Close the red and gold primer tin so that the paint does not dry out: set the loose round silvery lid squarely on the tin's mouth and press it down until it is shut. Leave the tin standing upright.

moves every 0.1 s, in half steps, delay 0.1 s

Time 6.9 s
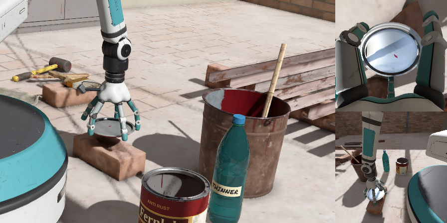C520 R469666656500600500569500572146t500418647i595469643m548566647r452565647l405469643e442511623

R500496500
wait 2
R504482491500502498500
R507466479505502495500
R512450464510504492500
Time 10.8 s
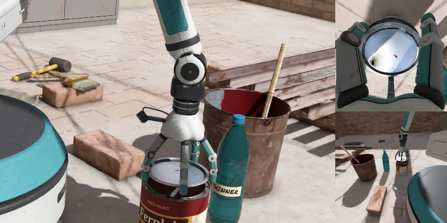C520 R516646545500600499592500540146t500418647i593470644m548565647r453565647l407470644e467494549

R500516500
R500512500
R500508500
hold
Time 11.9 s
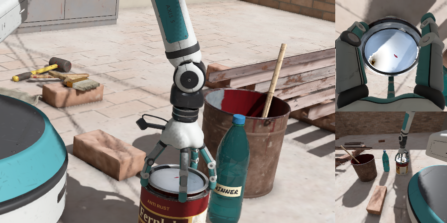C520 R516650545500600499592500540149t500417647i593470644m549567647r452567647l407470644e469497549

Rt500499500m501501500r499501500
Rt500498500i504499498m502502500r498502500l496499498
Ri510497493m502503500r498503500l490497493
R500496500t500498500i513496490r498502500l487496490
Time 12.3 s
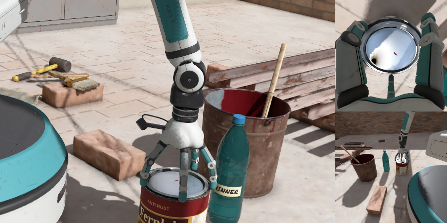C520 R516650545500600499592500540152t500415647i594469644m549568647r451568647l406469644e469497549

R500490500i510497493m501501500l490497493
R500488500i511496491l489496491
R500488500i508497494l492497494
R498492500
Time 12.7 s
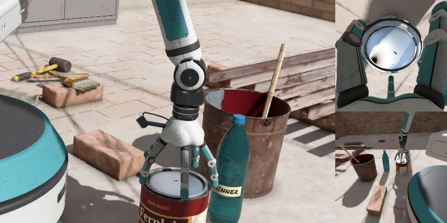C520 R517649545500600499592500540157t500413646i608465634m551570647r449570647l392465634e468496549

R498494500i503499497l497499497
hold
hold
hold
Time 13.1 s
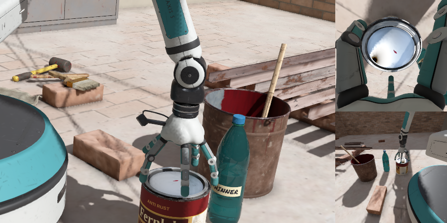C520 R516648545500600499592500540157t500414647i612463629m551570647r449570647l388463629e468495549

Rt500504500m498498500r502498500
Rt500507500m496495500r504495500
Rt500510500m494492500r505493500
Rt500510500m494492500r506492500
Rt500507500m494492500r506492500
Rt500505500m498497500r502498500
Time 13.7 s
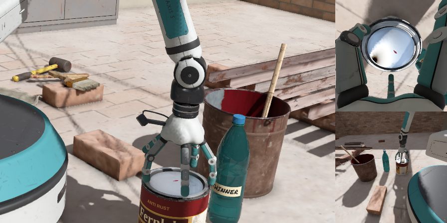C520 R516648545500600499592500540135t500426647i612463629m544561647r455561647l388463629e468495549

Rt500501500m498497500r502498500
Rt500499500r501498500
Rt500501500
Rt500504500i499500501m497496500r502496500l501500501
Rt500500499i501500500m500500499r500501500l499500500
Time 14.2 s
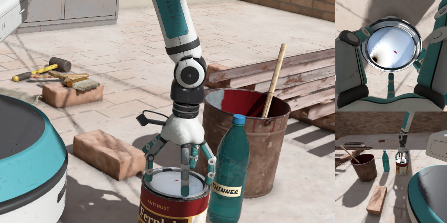C520 R516648545500600499592500540127t500428647i612463629m542558647r458558647l388463629e468495549

Rt500503500i499500500m498498500r502498500l501500500
R500502500t500499500i500500499m501502500r500501499l500500499
R500510500i501500499l499500499
R500516500i504499496l496499496
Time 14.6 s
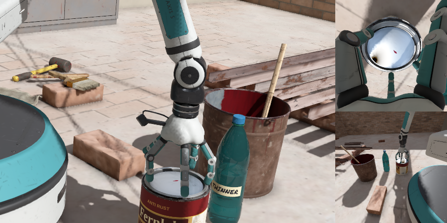C520 R516648545500600499592500540123t500431647i610464632m541556647r459556647l390464632e468496549

R498516500i504499496r499501500l496499496
R498520500
R498526500i504499496l496499496
R496532499
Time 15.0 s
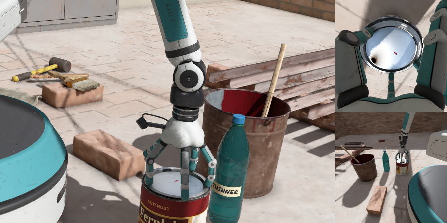C520 R517650545500600500592500540125t500429646i610464632m542556646r459556646l390464632e469497549

R494536499r498503501
R494538499m500503501
R494538499t500503501i503499497m500504501r498504501l497499497
R494530499m499505501
R494514499r497505501
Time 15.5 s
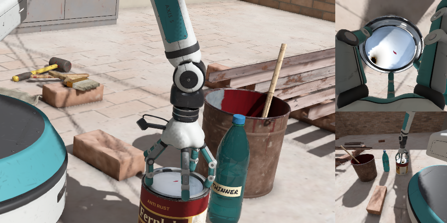C520 R517650545501600500592499540124t500427646i611464631m542555646r460555646l389464631e469498549

R494496499t500504501i502499498m499506501r497506500l498499498
R498478500t500503501r497505500
R500470500t500500501r498502500
R498480500t500498500i500500499m500498500r501498500l500500499
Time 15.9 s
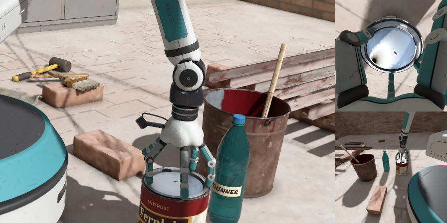C520 R516648545500600500592500540128t500431647i613463629m541560647r457560647l387463629e468496549

R498492500m500497500
hold
Ri503499497l497499497
R500490500500500498500t500495500i504499496m503503500r497503500l496499496
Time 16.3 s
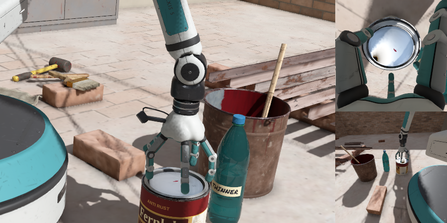C520 R516646545500600499592500540127t500429647i609464632m541558647r458558647l391464632e467494549

R498474500t500492500m505506500r495506500
R494458501500500492500t500489500m507508500r494508500
R490444500500500484500t500492500m507509500r494509500
R484436500499500475500t500490500m507509500r494509500
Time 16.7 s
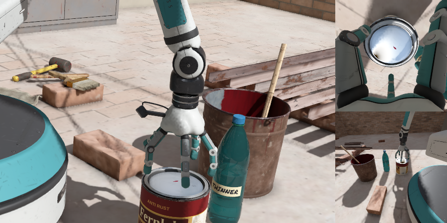C520 R516639545504600499592496540145t500419647i610464632m547565647r453565647l390464632e462486550

R475430501497500469500t500494500r495506500
R469430503497500467500t500494500
R464432504497500467500
R465438502496500471500
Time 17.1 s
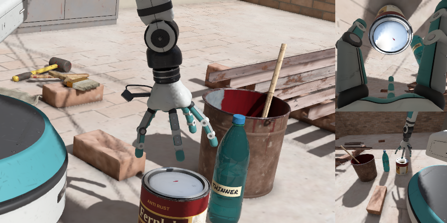C520 R512626545524597498589479540158t500411647i610464632m553573647r447573647l390464632e453473551

R467446503497500475500
R473458500498500479500
R482470500499500485500
R487482501500500492500
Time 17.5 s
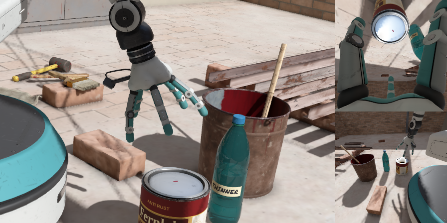C520 R505614546543590496583462541158t500409647i610464632m553573647r447573647l390464632e441463552

R494492501
hold
hold
hold
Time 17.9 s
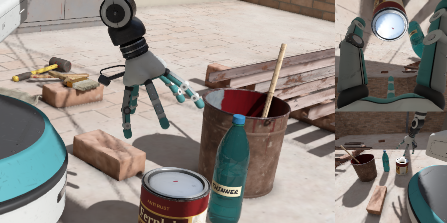C520 R504612546546589496582459541158t500409647i610464632m553573647r447573647l390464632e439461552

R500498500
hold
hold
hold
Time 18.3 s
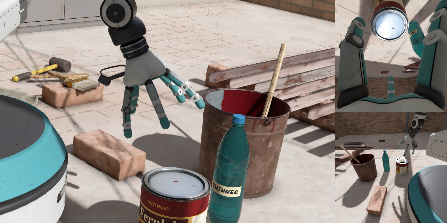C520 R504612546546589496582459541158t500409647i610464632m553573647r447573647l390464632e439461552

hold
hold
hold
hold
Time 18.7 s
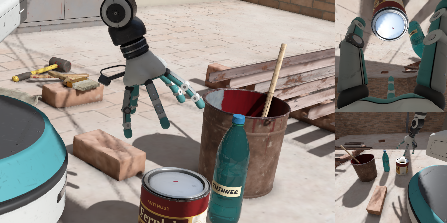C520 R504612546546589496582459541158t500409647i610464632m553573647r447573647l390464632e439461552

done
